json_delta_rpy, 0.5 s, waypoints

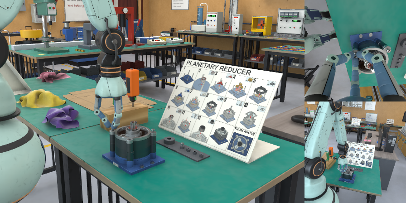R 310 -80 120, -1 0 -100, 79 -62 -1, 7, tips 0 -10 146, 10 6 146, -10 6 147. Base. Camera -205 -858 452, 63 73 -27, 75 -66 0

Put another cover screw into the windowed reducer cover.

{"arm": {"position": {"x": 0.0, "y": 0.1, "z": -5.1}, "grip": 0.00, "thumb": {"thumb_x": 0.0, "thumb_y": 4.0, "thumb_z": -1.8}, "index": {"index_x": -5.9, "index_y": -3.1, "index_z": -3.1}, "middle": {"middle_x": 5.7, "middle_y": -3.1, "middle_z": -3.1}}, "base": {"forward": 0.2, "left": -0.1, "turn_left": 0.0}}
